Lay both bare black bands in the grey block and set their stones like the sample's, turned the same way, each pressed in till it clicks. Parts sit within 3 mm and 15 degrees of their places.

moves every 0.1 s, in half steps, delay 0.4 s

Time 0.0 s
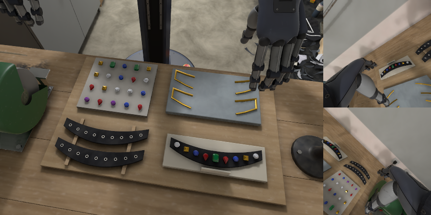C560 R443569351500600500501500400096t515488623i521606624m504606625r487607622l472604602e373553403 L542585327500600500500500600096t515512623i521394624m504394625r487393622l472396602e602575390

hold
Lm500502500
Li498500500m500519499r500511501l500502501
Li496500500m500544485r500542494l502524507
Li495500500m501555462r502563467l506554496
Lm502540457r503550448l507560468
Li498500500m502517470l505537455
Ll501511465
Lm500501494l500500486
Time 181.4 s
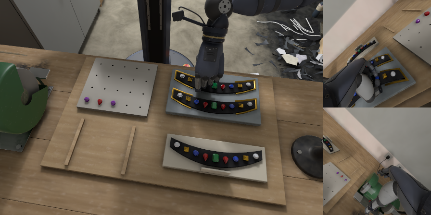C560 R418563356500600500501500400096t515488623i521606624m504606625r487607622l472604602e362560417 L527642353500600500517500599002t517465605i518441607m506455563r490457556l478458551e610591399

hold
L500508498
L500498498t501491497i502510496
L500498498t501497499i501503499
L500498500t500501499i500499499
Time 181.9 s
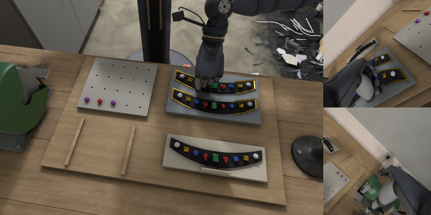C560 R418563356500600500501500400096t515488623i521606624m504606625r487607622l472604602e362560417 L527642353500600500517500599002t517465604i518441607m506455563r490457556l478458551e610591399

Lt500502499i500497499
Lt500503501i499497499
Lt500502500i499497500m500500501r500500501l500500501
L500498500t500501500i499498500m500501505r500502504l500501503
L500490500t500501501i500498501m500500506r500501503
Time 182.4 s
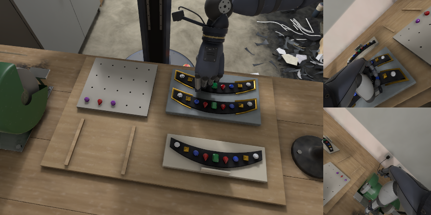C560 R418564356500600500501500400096t515488623i521606624m504606625r487607622l472604602e362560417 L527642353500600501517499599003t517466605i518441608m506455563r490457556l478458551e610591399

L496478499m500500506r500502506l501502505
L478468495m500500506r500500504l500500503
L455462490t500501500i500499500r500500504l500500503e465482459
L427472484m500500503r500500502l500500502e436482437
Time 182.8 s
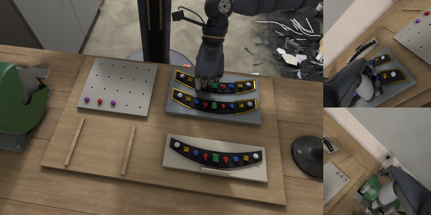C560 R418564356500600500501500400096t515488623i521606624m504606625r487607622l472604602e362560417 L527641353500600501517499599006t517469605i518438607m507456566r490458558l478459553e610590399

L404486481t500501500r500500502
L394496480r500500502
L394498478498500500500l501500501
L394500478r500501501e398502448
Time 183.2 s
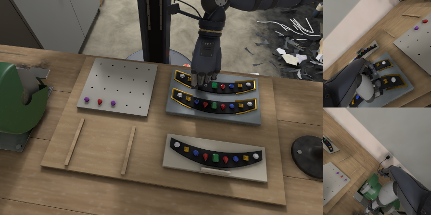C560 R418563356500600500501500400096t515488623i521606624m504606625r487607622l472604602e362560417 L520634351500600501517499599008t517470606i518436608m507456573r490459563l478460557e602587390

L394500478e399494456
L394500480l500501501
L394500480498498502500
L396498478
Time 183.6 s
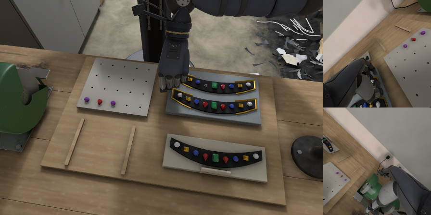C560 R418564356500600500501500400096t515488623i521606624m504606625r487607622l472604602e362560418 L497633346501600501517499599009t517470606i518436608m507456574r490459566l479460559e579587376

L400502480
L412506482e413498498
L429512484
L457516490
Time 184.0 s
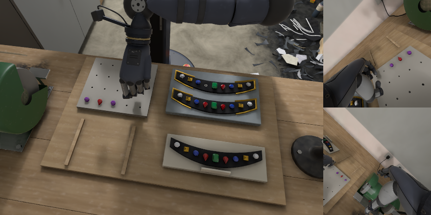C560 R418564356500600500501500400096t515488623i521606624m504606625r487607622l472604602e362561417 L473633341501600501516499599009t517470606i518436608m507456574r490460566l478461560e555587370

L482520496
L496512497
hold
hold
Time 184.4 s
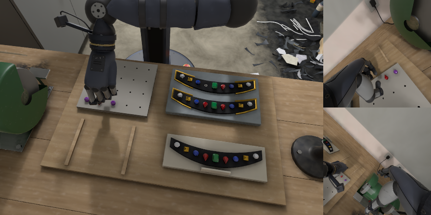C560 R418564356500600500501500400096t515488623i521606624m504606625r487607622l472604602e362560418 L455635338501600500516500599009t517470606i518436608m507456574r490460566l478461560e539588370

L500500500
hold
hold
hold
